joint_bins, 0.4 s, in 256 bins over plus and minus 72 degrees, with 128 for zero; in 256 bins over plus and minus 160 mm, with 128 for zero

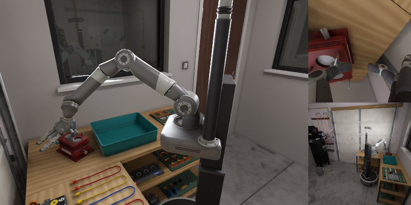R joints 3 52 21 84 -46 32 -35, 786 133 141, 38 4 -92, 38 90 20, 42, tips 0 -34 158, 30 123 159, 0 31 159, -30 120 161. Torso joints 835. Base. Camera -19 866 753, 26 -90 -35, -96 -28 0

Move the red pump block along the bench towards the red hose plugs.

127 130 127 128 128 126 130 76 128 128 128 128 128 128 128 128 128 128 127 129 128 128 128 128
